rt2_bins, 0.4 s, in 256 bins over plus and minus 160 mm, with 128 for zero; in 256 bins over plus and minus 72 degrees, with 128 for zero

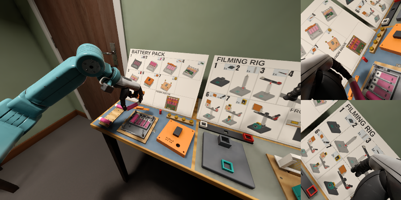R 536 -353 191, 0 0 -100, 100 0 0, 96, tips 15 -12 123, 21 106 124, 4 106 125. L 578 159 96, 0 1 -100, -80 61 1, 41, tips 15 -8 125, 15 -82 125, 6 -45 63. Base. Head 12 36. Camera 257 17 362, 80 16 -58, 20 -98 0

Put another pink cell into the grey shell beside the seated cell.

0 128 128 128 128 128 128 0 128 128 128 128 128 128 128 128 128 124 112 97 128 128 164 188 128 128 128 128 128 128 128 128 128 128 128 128 128 128
